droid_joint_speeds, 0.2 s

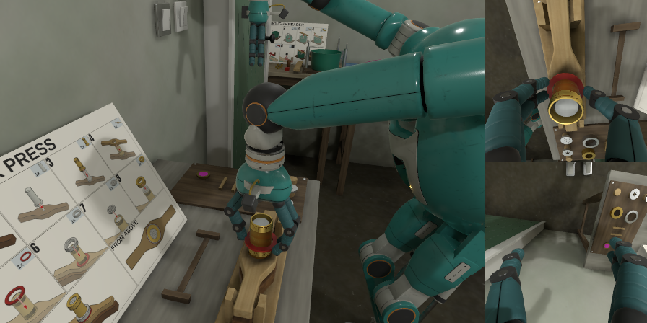R joints 123 62 -76 85 -70 102 143, 524 -174 294, 0 0 -100, 0 100 0, 126, tips 0 -75 146, 12 74 147, -12 74 147. L joints 109 86 -101 96 -76 72 9, 501 388 85, 0 0 -100, 94 -33 0, 51, tips 0 34 145, 12 -33 147, -12 -34 147. Torso joints 433. Camera 518 863 473, 3 -89 -45, -100 -5 2

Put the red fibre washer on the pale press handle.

[-0.01, 0.00, 0.00, 0.01, 0.00, -0.01, 0.00, 0.00, 0.000, 0.000, 0.000, 0.000, 0.000, 0.000, 0.000, 0.000, 0.000, -0.12, -0.03, 0.00, 0.00, -0.05, -0.11, 0.02, 0.72, 0.000, 0.000, 0.000, 0.000, 0.000, 0.000, 0.000, 0.000, 0.000, 0.003]
